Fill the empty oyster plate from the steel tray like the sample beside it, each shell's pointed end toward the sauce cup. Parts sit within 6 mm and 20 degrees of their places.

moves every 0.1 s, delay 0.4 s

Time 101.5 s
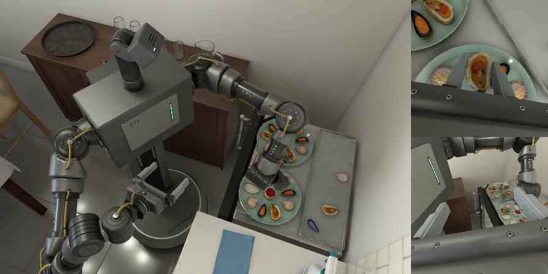C558 R470706355557524579582483446110e390737291 L583803393557578527543500410040e569704402

L503519502500500501500
L501510501
L499505500500499500510
L499502500500500500507
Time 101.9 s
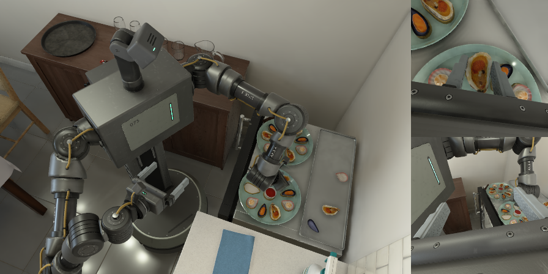C558 R470706355557523579582483446110e390738291 L585809393557577527543500410040e568708401

hold
L500500500500500500500
hold
hold
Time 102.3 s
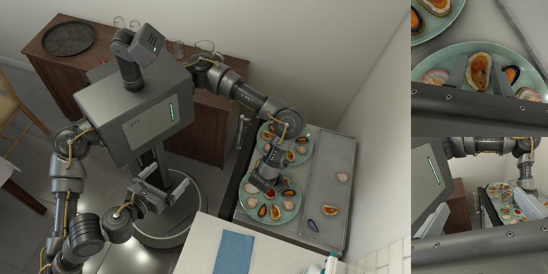C558 R470706355557524579582483446110e390737291 L585813393556578527544500410042e568710400

hold
hold
hold
L500489501
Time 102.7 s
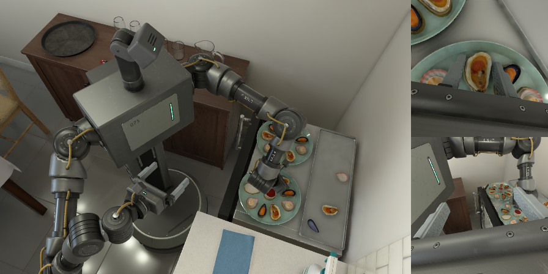C558 R470706355557524579582483446110e390737291 L585813393557578527544500410047e568710400

L502478500500502500503
L508468494499507502500
L516467487498512504505
L528473478498516505500
L536484471498518505503
L542493466499518505500e517501531
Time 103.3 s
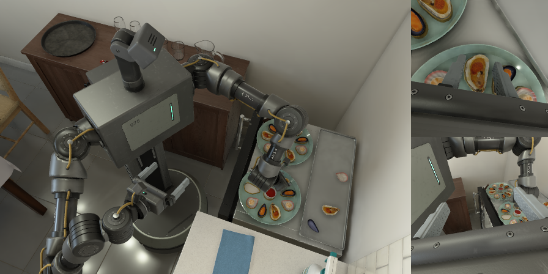C558 R470706355557523579582483446110e390738291 L586806393557578525540500408050e569704403

L544499465499518506500e518516531
L544504467499518506500e517525530
L543506468499519506500e512525524
L542510468499519505500e506523512
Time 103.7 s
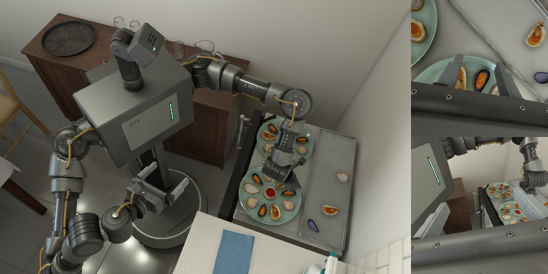C558 R470706355557524579582483446110e390738291 L600798380555583509516501401055e575697412

L541514469499518505500e499518499
L536519471500517505500e495521490
L529521475500515504500e494527488
L517516485500510503500
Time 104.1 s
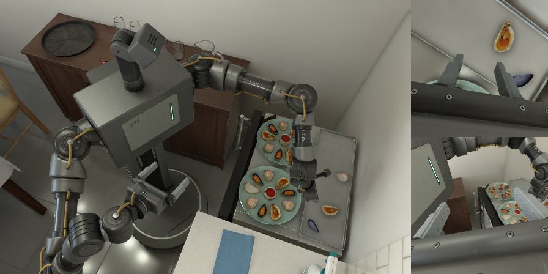C558 R470706355557524579582483446110e390737291 L617801368548588497492501400055e580706421

hold
hold
hold
hold
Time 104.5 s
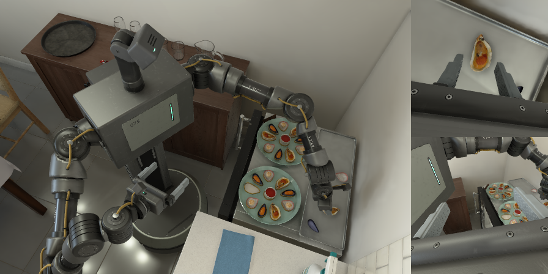C558 R470706354557524579582483446110e390738291 L626807359543590490475501403055e578714417

hold
L502509499
L504516500500499500500
L504518500
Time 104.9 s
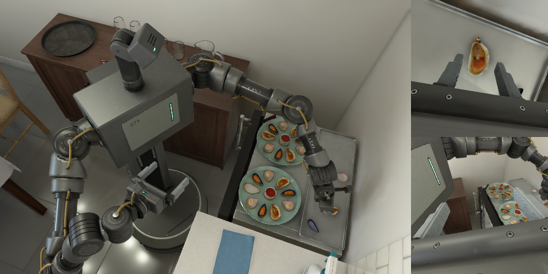C558 R470706355557524579582483446110e390738291 L626807359542590489475500403055e578714417

L503514500
L502508499
hold
hold
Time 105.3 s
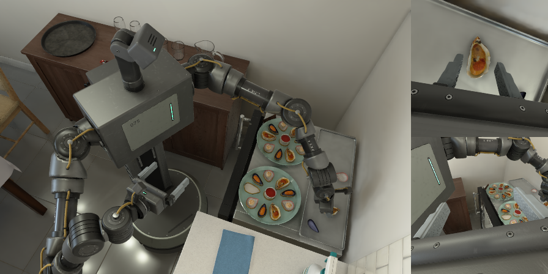C558 R470706355557524579582483446110e390738291 L628813359542590489476500403055e577718415

L499499501500500500481
hold
L500500500
hold
L500500500
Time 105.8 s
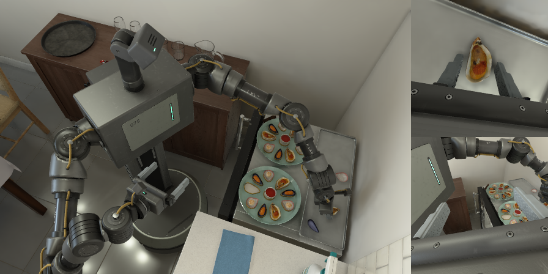C558 R470706355557524579582483446110e390738291 L628814359542590489475500403055e576720414

hold
hold
hold
L500488500
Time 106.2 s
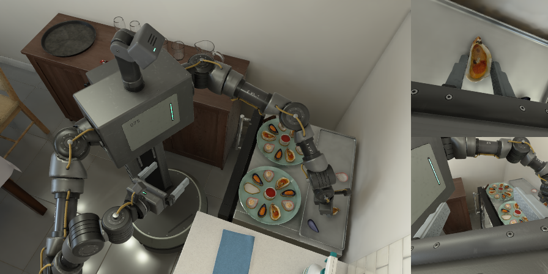C558 R470706355557524579582483446110e390738291 L628814359542590489475500403040e576720414

L498476501500501500500
L488465503500502500500
L475465508500504500500
L460473512500505500500
L449483517500506500500
L442494518500507500500e508486523
L441498518500507501500
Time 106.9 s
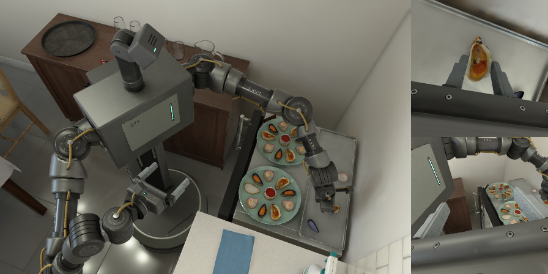C558 R470706354557523579582483446110e390738291 L625805360542590489474500404040e580711420

L440501518500506501500
L439502519500506501500
L439502519500506500500
L440502519501506501500e497499489
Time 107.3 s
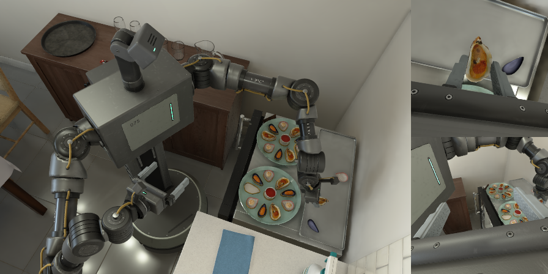C558 R470706355557523579582483446110e390737291 L606799366542589485466500406040e584704430

L440503518501506501500e494499480
L440504518501507500500e490501472
L439505518500507500500e485499460
L441506518500506500500e477497449
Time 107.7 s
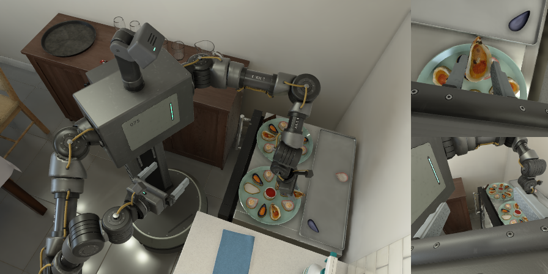C558 R470706355557524579582483446110e390737291 L583799374540589481458499409040e584704430

L446507517501505501500e470495440
L454508514501505500500e464497441
L471507509e472500459
Le487501482
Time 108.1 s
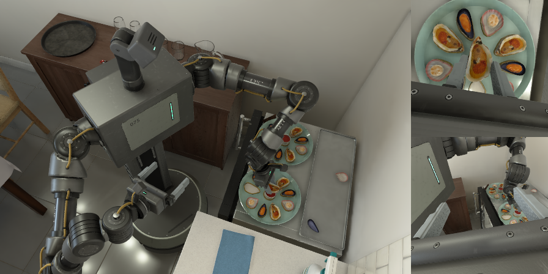C558 R470706355557524579582483446110e390738291 L561801382538590477450499413040e578704416

L498501502
L501500501500500501500
hold
hold
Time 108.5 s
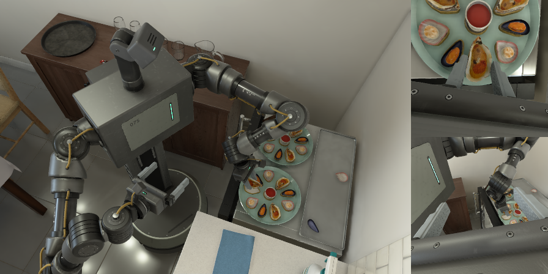C558 R470706354557523579582483446110e390737291 L545803387537590476445500416040e567703400

hold
hold
L502513499
L505525498
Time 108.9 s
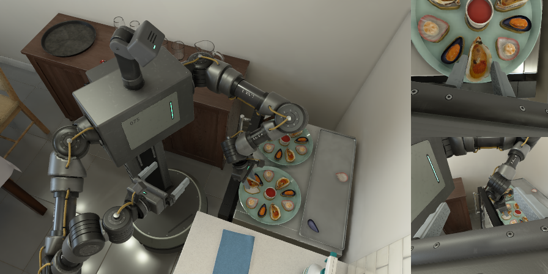C558 R470706355557524579582483446110e389737291 L546803387536590476445500416040e568703401

L504527499
L502518499
L500510500
L499505500500500500510
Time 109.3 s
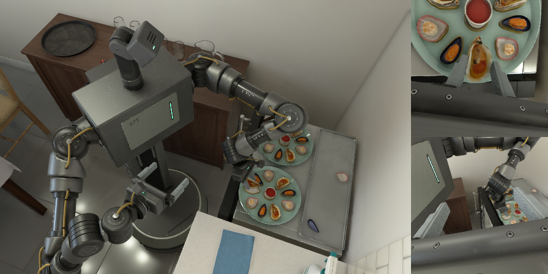C558 R470706355557523579582483446110e389737291 L546806387536590476445500416040e569708402

L499501500500500500507
hold
L500500500
hold
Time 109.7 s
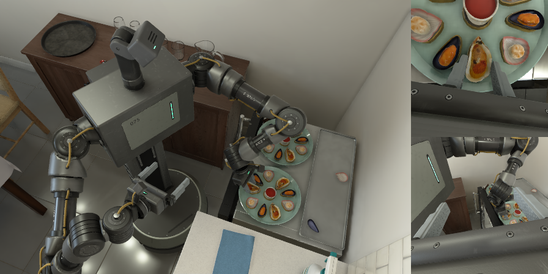C558 R470706355557524579582483446110e389737291 L547813386536590476445500416040e570713404

hold
hold
hold
hold
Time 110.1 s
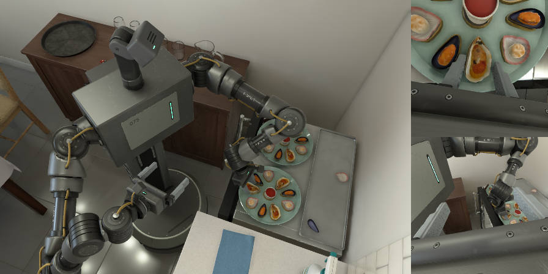C558 R470706355557524579582483446110e389737291 L547813386536590476445500416047e570713404

L500489500
L500477500500500499538
L497461496
L493452490500500500540e486447484
L488448480500500500535e478439480
L483451472
